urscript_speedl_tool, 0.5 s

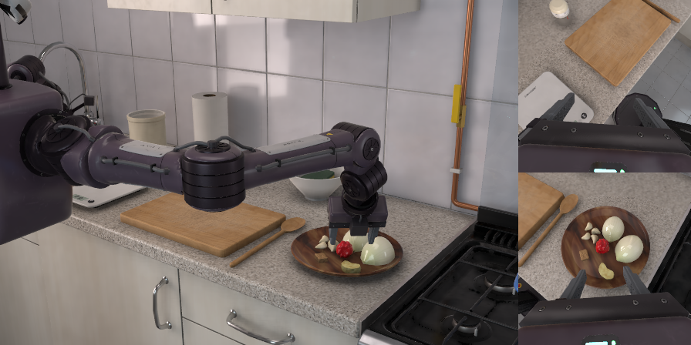R 182 575 1217, 0 83 55, 100 0 0, 68. L -432 524 1576, 51 86 -1, -3 0 -100, 110. Camera 668, -1 33 94, 100 2 0

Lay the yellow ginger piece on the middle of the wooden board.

speedl(in_tool([-0.026, -0.002, 0.072, -0.05, 0.01, 0.06]), a=5) # right
rq_move(120) # right
speedl(in_tool([0.000, 0.000, 0.000, 0.00, 0.00, 0.00]), a=5) # left
rq_move(0) # left
